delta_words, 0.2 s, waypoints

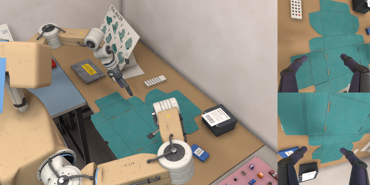R 137 906 730, 9 89 45, -62 -30 72, 92, tips 0 -55 146, 0 54 147. L -39 907 988, 44 89 -9, 44 -31 -84, 92, tips 0 55 146, 0 -54 147. Base. Camera 1019, 2 68 73, 100 -3 0

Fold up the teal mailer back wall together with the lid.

R right 23 down 35 away 13 tipaway 0 open 1t500500501i500499501 L right 22 down 36 away 13 tipaway 0 open 1t500500500i500500500 B500500500
